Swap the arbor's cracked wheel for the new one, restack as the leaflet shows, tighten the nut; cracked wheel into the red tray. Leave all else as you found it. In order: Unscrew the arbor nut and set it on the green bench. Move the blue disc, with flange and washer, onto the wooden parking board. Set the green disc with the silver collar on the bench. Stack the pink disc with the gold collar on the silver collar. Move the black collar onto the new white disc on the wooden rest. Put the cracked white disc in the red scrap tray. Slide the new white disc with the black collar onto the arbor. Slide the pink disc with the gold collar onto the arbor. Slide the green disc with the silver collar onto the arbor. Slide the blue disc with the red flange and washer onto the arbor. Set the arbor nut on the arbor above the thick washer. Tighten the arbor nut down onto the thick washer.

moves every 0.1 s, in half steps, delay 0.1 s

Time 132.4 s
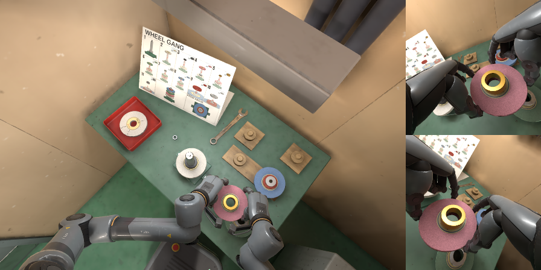C570 R528729272480598504529502596052t509498623i527589625m506545563r487542557e571673163 L505728282518598489457497410051t509501622i527410625m506455563r486458556e399698249

R429450561e478514580 L459450552
R428450563e474510581 L458450553
R428452563e471504582 L458452553
R426452561e468500582 L458454551
R426452561e466496582 L458452551
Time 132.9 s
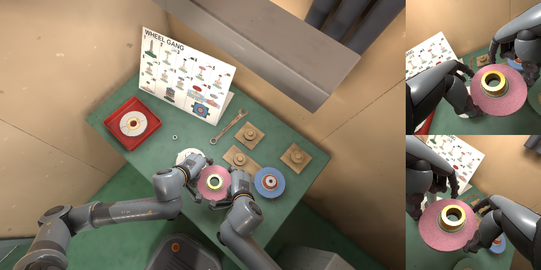C570 R514718288480598505529502596052t509498623i527589625m506545563r487542557e566675183 L491716298518598489457497410051t509500622i527410625m506455563r486457556e388691254

R427452560 L459450552
R429450561 L459452552
R429452561 L460454550
R434464552503496502500 L467464545
R441478543 L474478536502502497500
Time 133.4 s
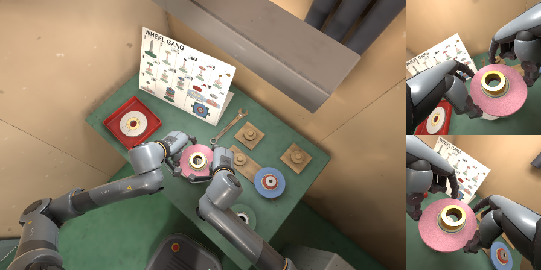C570 R501707304480598505529501596052t509498623i527589625m506545563r487542557e557673203 L477706314518598489458497410051t509500622i527410625m506455563r486457556e380684258

R449498536 L482500526
R455514528 L487516520
R465528518 L497530510500502497500
R471538511e482508506 L503540502
R476538504e488508503 L510540497
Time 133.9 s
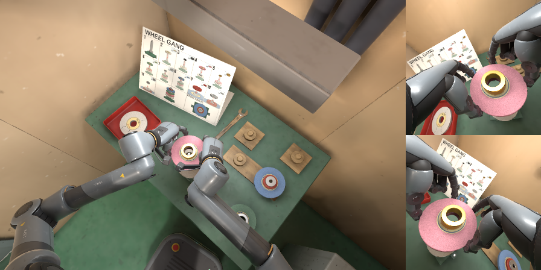C570 R494712312480598505529501596052t509498623i527589625m506545563r487542557e549673211 L470710321518598489458498409051t509500622i527410625m506455563r486457556e376681257

R482532501 L513532493
R480518500 L515520491
R480506500 L512508491
hold
hold
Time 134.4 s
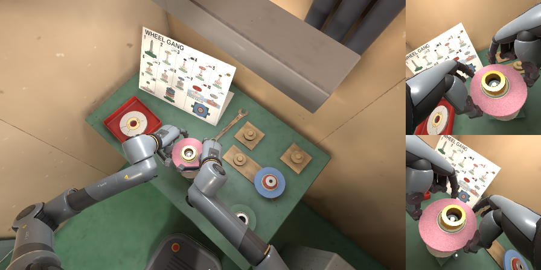C570 R493719312480598506529501596052t509498623i527589625m506545563r487542557e547675210 L470717322518598489458498409051t509500622i527410625m506455563r486457556e376683255

hold
R483494499 L515498491498502496500
R483498499498498503500 L515502491497502495500
R480508500 L515512491
R479520501499496502500 L513524493
R480532500 L513534493
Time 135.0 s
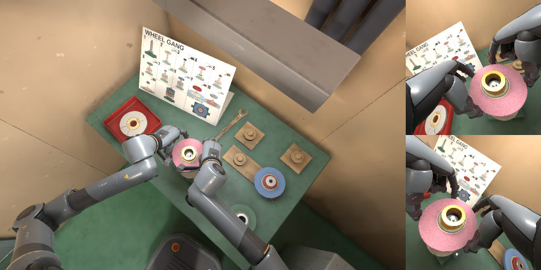C570 R494720312480598504530502596052t509498623i527589625m506545563r487542557e547675211 L470719322518598488458497409051t509500622i527410625m506455563r486457556e376684254

R482542501 L513544493
R482562501 L515562491
R480574500e475518496 L515574491
R480560500e478514498 L513562493
R482538501e482510501 L513540493
